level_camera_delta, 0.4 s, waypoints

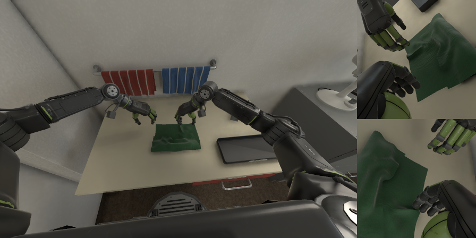R 44 507 393, 15 99 -2, -97 15 18, 54, tips 15 12 125, 21 81 126, 4 81 126, -12 82 122, -28 84 109. L -173 497 387, 0 100 1, -99 0 -12, 53, tips 15 -13 125, 21 -81 125, 4 -81 125, -13 -82 122, -27 -84 110. Base. Head -6 50. Camera 1358, 0 77 64, 100 0 0

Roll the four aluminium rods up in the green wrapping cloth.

R524514524498446516499t500500500i500500500m500500500r500500500l500500500 L553522525500529500499t500500500i500500500m500500500r500500500l500500500 E500500
